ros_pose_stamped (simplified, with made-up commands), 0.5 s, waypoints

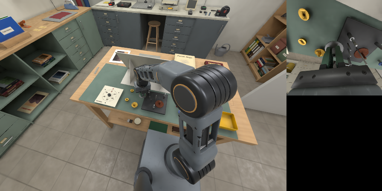R 381 285 94, 0 -1 -100, 47 -88 1, 11. Camera 9 184 630, 55 14 -83, 25 -97 0
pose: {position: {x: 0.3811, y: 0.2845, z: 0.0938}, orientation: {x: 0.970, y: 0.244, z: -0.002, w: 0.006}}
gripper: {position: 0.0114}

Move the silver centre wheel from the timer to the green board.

pose: {position: {x: 0.3815, y: 0.3248, z: 0.0467}, orientation: {x: 0.970, y: 0.245, z: 0.000, w: 0.003}}
gripper: {position: 0.0003}
